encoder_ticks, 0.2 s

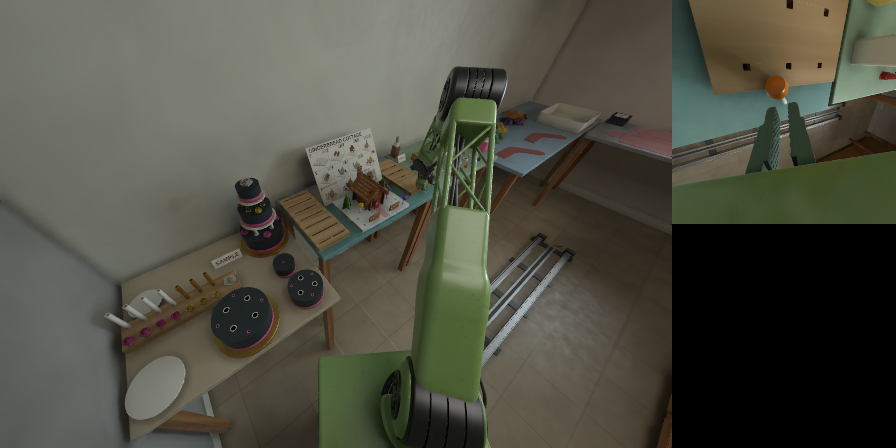R joints 18 54 90 -50 16 -20, 987 -361 892, 33 -33 -88, 66 -59 47, 13. Torso joints 710. Base. Camera 21 189 1633, 70 -5 -71, -7 -100 0
2257,2667,3074,1478,2225,1819,13,710,0,0,2048

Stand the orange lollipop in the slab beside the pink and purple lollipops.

2258,2676,3067,1474,2224,1822,13,710,0,0,2048
